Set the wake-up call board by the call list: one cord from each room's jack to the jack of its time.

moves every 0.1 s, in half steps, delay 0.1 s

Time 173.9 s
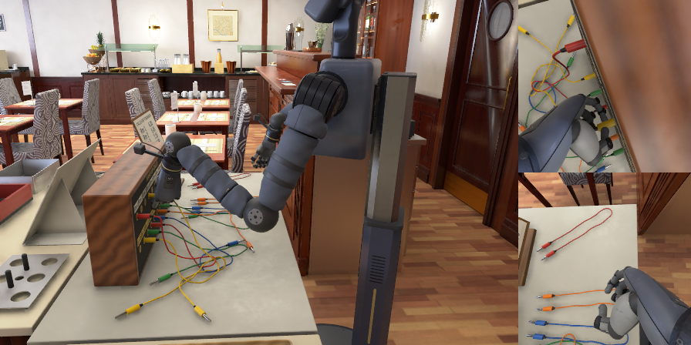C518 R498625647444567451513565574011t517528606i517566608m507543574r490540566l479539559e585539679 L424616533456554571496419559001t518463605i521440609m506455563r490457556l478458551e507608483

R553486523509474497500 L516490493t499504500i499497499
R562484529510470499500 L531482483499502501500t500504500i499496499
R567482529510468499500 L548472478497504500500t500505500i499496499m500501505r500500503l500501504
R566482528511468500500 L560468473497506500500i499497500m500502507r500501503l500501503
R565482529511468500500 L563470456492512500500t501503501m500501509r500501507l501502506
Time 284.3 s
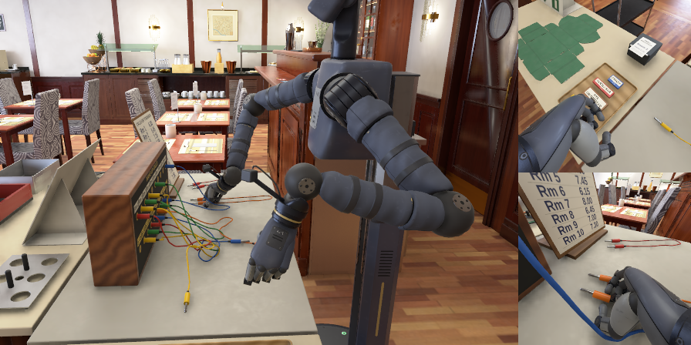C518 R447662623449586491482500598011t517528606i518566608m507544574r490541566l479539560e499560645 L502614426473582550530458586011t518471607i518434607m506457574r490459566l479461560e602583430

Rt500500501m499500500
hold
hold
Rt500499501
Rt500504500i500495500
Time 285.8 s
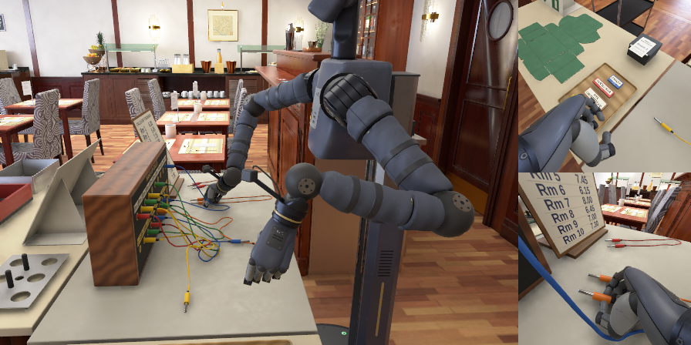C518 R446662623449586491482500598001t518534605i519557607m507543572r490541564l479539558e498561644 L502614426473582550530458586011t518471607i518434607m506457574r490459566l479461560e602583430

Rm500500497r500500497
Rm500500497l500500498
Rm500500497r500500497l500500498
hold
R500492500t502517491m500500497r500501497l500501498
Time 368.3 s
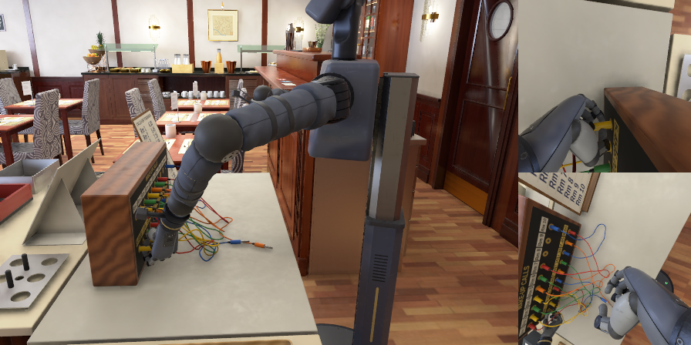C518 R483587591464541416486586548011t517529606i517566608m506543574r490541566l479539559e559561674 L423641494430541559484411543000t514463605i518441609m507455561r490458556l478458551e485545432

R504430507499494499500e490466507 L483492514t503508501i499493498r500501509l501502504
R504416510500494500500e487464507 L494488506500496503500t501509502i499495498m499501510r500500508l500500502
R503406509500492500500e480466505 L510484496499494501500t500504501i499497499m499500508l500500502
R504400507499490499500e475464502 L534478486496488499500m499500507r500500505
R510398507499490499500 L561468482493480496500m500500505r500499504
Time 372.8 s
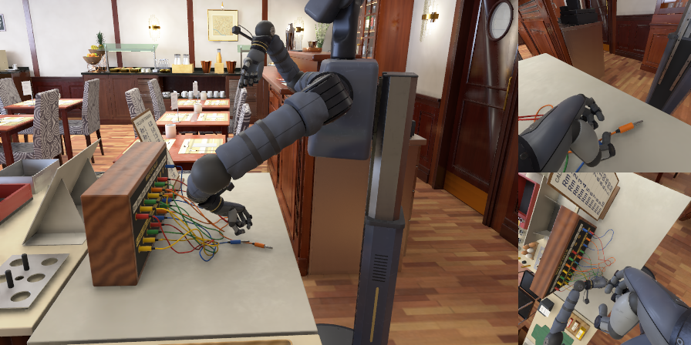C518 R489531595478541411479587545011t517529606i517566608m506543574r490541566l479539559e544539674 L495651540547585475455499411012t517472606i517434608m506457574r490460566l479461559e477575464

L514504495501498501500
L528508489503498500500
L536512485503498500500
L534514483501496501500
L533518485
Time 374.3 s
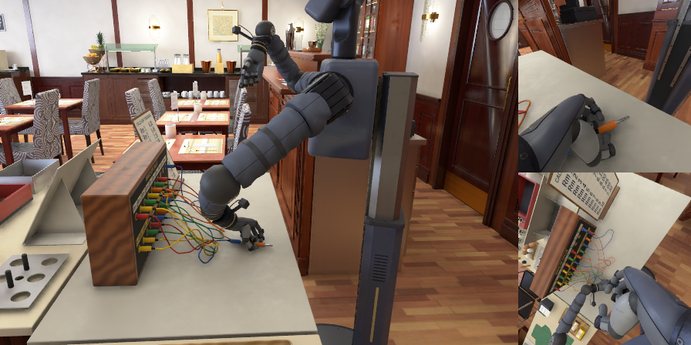C518 R489531595478541411479587545011t517529606i517566608m506543574r490541566l479539559e544539674 L506662536546586479458501409012t518472606i517434608m506457574r490460565l479461559e482580460

Li500501500r500500501
Lt500496500i501504500
Lt500495500i501505500
hold
Li500505500
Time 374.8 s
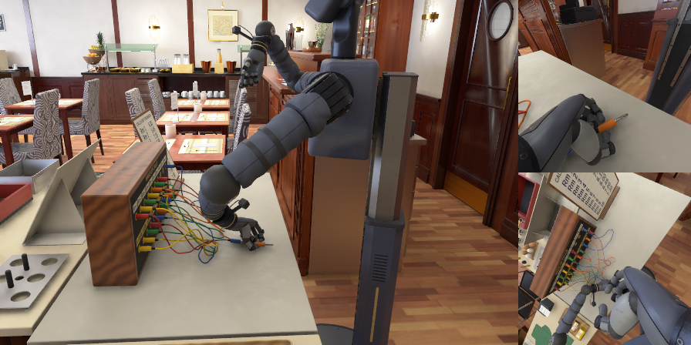C518 R489531595478541411479587545011t517529606i517566608m506543574r490541566l479539559e544539674 L506662536546586479458501409007t518469606i518437608m506457574r490460565l479461559e482580460

Li500505500
Lt499503500
Lt499502500i500501500
Lt500494498i501505497m500500498r500500499l500500499
Lt501487494i502511493m500500497r500500497l500500497
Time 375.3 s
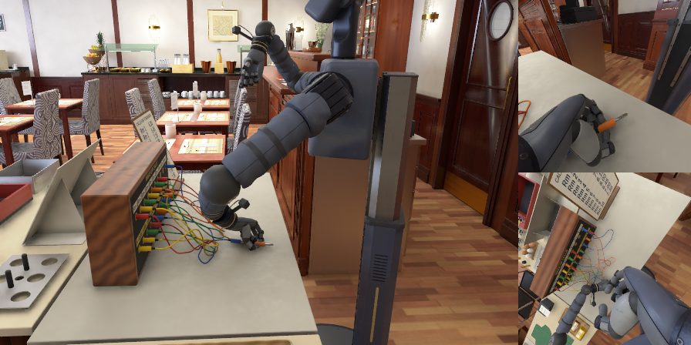C518 R489531595478541411479587545011t517529606i517566608m506543574r490541566l479539559e544539674 L506662536546586479458501409005t518469606i518441608m506457574r490460565l479461559e483580460

Lt501482491i503515490m500500497
Lm500500497r500500497
Lt501484492i503516491m500500497r500500497l501499498
Lm500500497l501499498
Lm500500497r500500497l501499498
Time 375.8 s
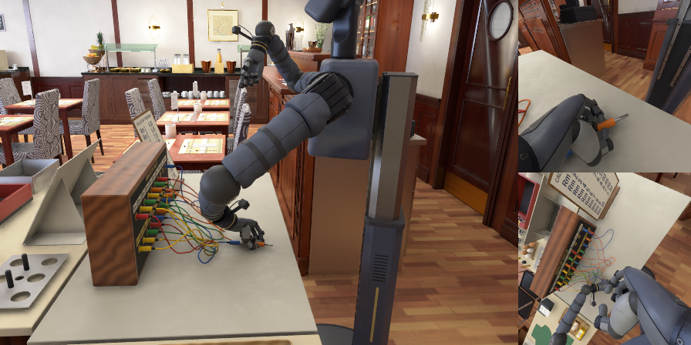C518 R489531595478541411479587545011t517529606i517566608m506543574r490541566l479539559e544539674 L506662536546586479458501409000t518465604i519443606m506457569r490460560l479460555e483580460

Lm500500497r500499497l500500498
hold
Lt502485492m500500497l500500498
hold
L500502500m500499498r499499499l500499499
L500494508499500501500
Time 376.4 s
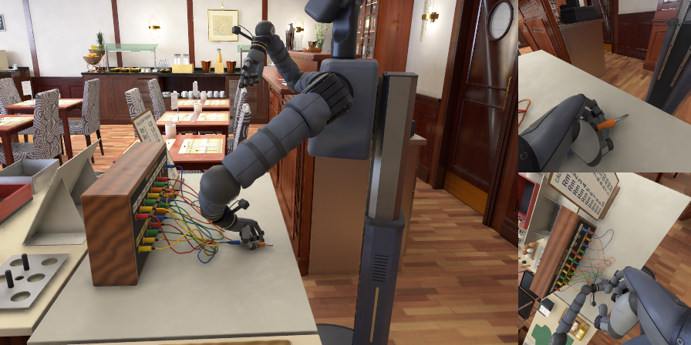C518 R489531595478541411479587545011t517529606i517566608m506543574r490541566l479539559e544539674 L506662536547586479458501409000t518465605i519443607m506457565r490459557l479460552e483580460

L500482523497500503500
L499476540496500504500t501488494i502514492m500499498r500499499l500499499
L499476551496500507500t501493497i501510495
L499482554497500508500t501495498i501508496r500499499
L499486551497500508500
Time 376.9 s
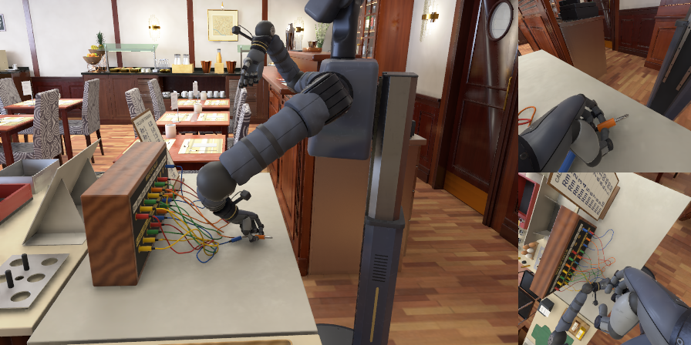C518 R489531595478541411479587545011t517529606i517566608m506543574r490541566l479539559e544539674 L505659542544587477458498409001t518465605i519443607m506455563r490458556l478458551e480579465

L500478534497502506500
L498462513497506503500e480474514
L499446501497514503500
L499434501494522503500t501493497m500500501
L493438507491528506500t501491496i502510494
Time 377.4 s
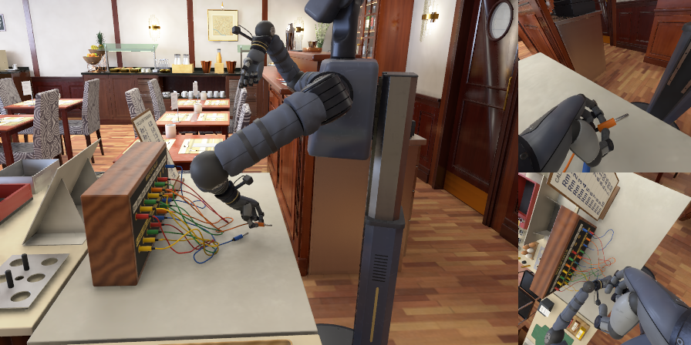C518 R489531595478541411479587545011t517529606i517566608m506543574r490541566l479539559e544539674 L505649551538588472453492412002t518466606i519442608m506455562r490457556l478458551e474574472

L486450514491532508500t501489495i502512493
L479464521491534508500t501487493i502514491
L474474522490534510500t501490495i500511493m500500499
L471480522491534511500t502494497i500507495
L471482522494536511500i501507496e491472568
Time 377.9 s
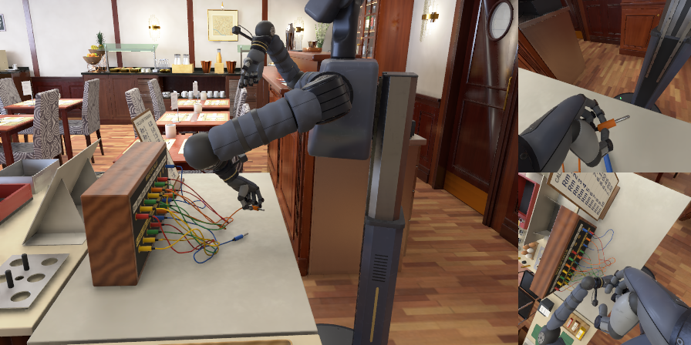C518 R489531595478541411479587545011t517529606i517566608m506543574r490541566l479539559e544539674 L500637554520588456431481431002t517465605i519443608m506455563r490457556l478458551e469566486

L471484525496536513500
L470486526496534513500m500500501
L469488525496534513500
L467488526497534514500
L466488528498534513500
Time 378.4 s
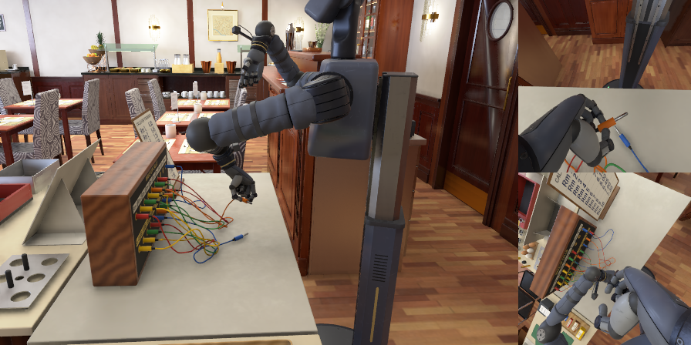C518 R489531595478541411479587545011t517529606i517566608m506543574r490541566l479539559e544539674 L490633560494586450415469458002t519466606i518442608m506455563r490457556l478458551e468559503

L464488529498536513500
L463488531500536514500
L461486532500534514500e514492543
L460486533500534514500e516506537
L459488535503534514500t500492497i502509495e518516533
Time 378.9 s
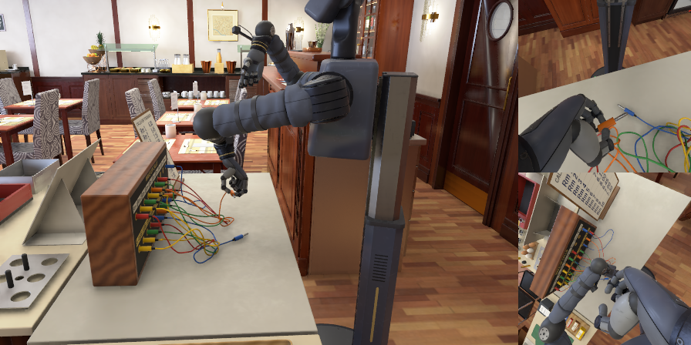C518 R489531595478541411479587545011t517529606i517566608m506543574r490541566l479539559e544539674 L478629569467583455410458488002t519466606i518442608m506455563r490457556l478458551e471555517

L453486538503536514500t500490495i502511493e519518529
L451486539503536514500t501488494i503513492e519512531
L453486538503534514500t501486493i503514491e515502530
L456486538504534513500t502485492i503515490e514500526
L457484536504536513500t502484492i503516490e510494519
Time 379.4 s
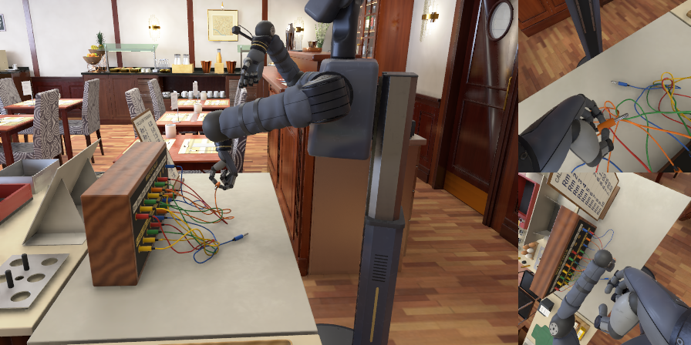C518 R489531595478541411479587545011t517529606i517566608m506543574r490541566l479539559e544539674 L465625580444578472417446516002t518466605i519443607m506455563r490457556l478458551e476558526

L459484532504536513500i503516490e504488516
L463484528504536513500t502487494i502513492e501492510
L466484525504536513500t502492496i501509495m500500499e500498503
L470484524504534513500t502494498i501507497e497496494
L471482519506534511500e492496491
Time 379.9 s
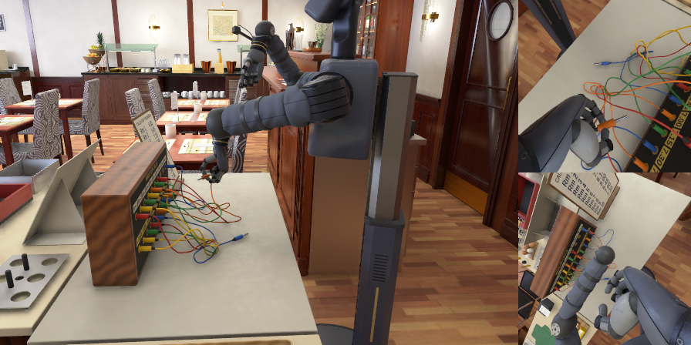C518 R489531595478541411479587545011t517529606i517566608m506543574r490541566l479539559e544539674 L453620590430571497434437540002t518465605i519443607m506455563r490457556l478458551e477557529

L474480517504536510500t501494497i501508496e490500484
L477482514504536510500e488496481
L481484512506536511500e485494476
L480484511506536511500e485498473
L479488510506534509500e488510467
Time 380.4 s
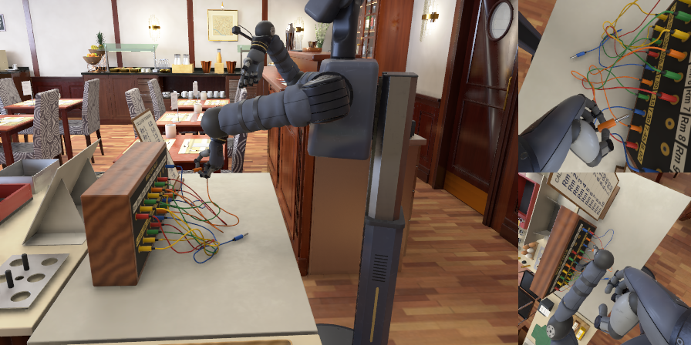C518 R489531595478541411479587545011t517529606i517566608m506543574r490541566l479539559e544539674 L446615596426563524458429556002t518466606i518443608m506455562r490457556l478458551e474556525

L476492507507534507500e486508463
L472500505508536509500
L469504505510534507500
L470510501510530504500
L472514500508528503500e488496467
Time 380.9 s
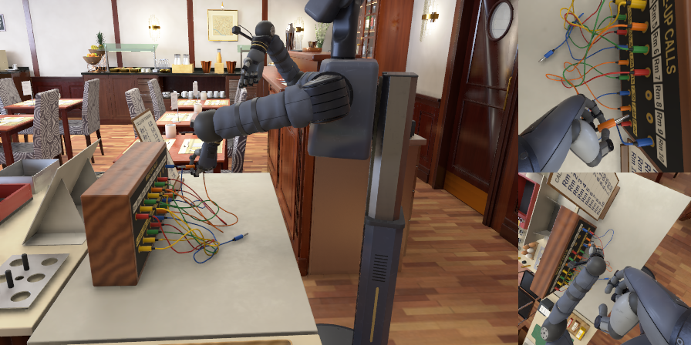C518 R489531595478541411479587545011t517529606i517566608m506543574r490541566l479539559e544539674 L440614599433556550481423561002t518466606i518443608m506455562r490457556l478458551e470557515

L475516500506522503500e490494476
L479514498504516501500t501493497i502508495m500500501
L487510498503510500500
hold
hold
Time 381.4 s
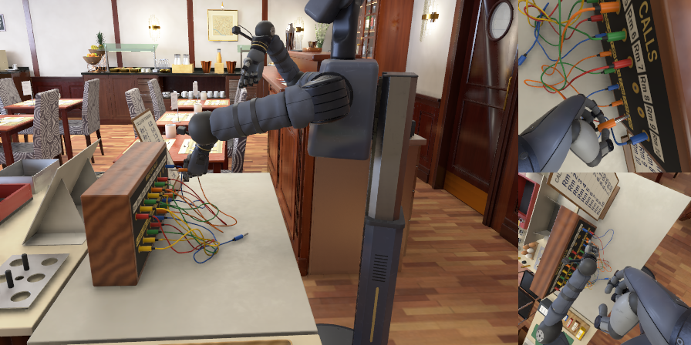C518 R489531595478541411479587545011t517529606i517566608m506543574r490541566l479539559e544539674 L433617599444551566496419559002t518466606i519443608m506455562r490457556l478458551e468557508

hold
hold
hold
hold
hold
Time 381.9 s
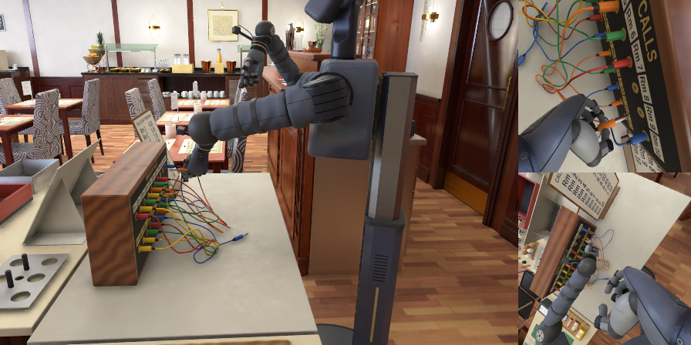C518 R489531595478541411479587545011t517529606i517566608m506543574r490541566l479539559e544539674 L433617599445550566496419559002t518466606i519443607m506455563r490457556l478458551e468557508

L493502501502506493500
L486504503502512487500
hold
L497502500
hold
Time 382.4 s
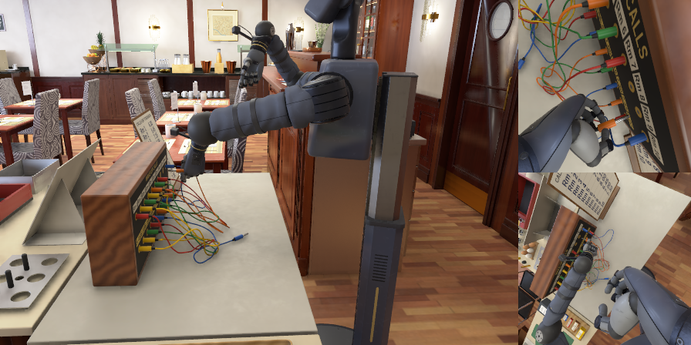C518 R488531595478541411479587545011t517529606i517566608m506543574r490541566l479539559e544539674 L431618600451553569495419558002t518466606i519443607m506455563r490457556l478458551e468557507

hold
L494498500
L487498498
L483498497
L483498497
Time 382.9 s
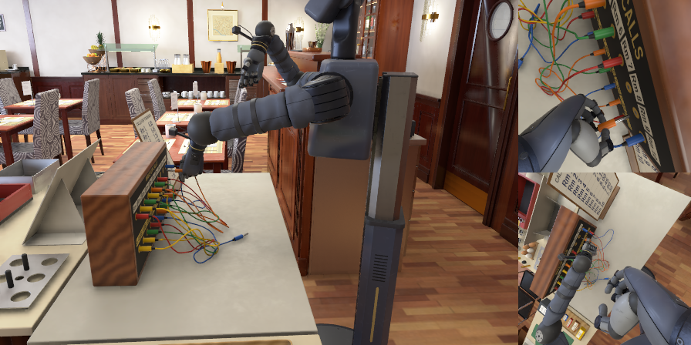C518 R489531595478541411479587545011t517529606i517566608m506543574r490541566l479539559e544539674 L429618600451553570495419558002t518466606i519443607m506455563r490457556l478458551e468557508

L486498497
L487498498
L487498496
L490496496
L490496496
